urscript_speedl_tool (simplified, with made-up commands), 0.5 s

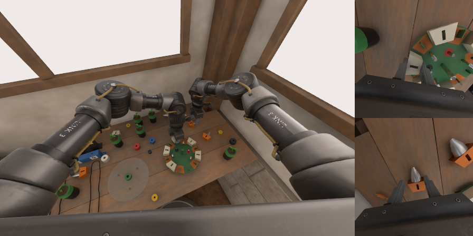R 123 644 525, 0 100 0, 29 0 -96, 50. L -5 632 365, -1 100 0, 36 0 -93, 31. Base. Head -3 50. Camera 1524, 0 77 64, 100 0 0

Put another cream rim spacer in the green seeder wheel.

right: speedl(in_tool([0.000, 0.000, 0.000, 0.00, 0.00, 0.00]), a=5)
right: rq_move(139)
left: speedl(in_tool([0.001, -0.001, 0.023, 0.00, 0.00, 0.00]), a=5)
left: rq_move(255)
set_base([0.000, 0.000, 0.000])
set_head([0.00, 0.00])
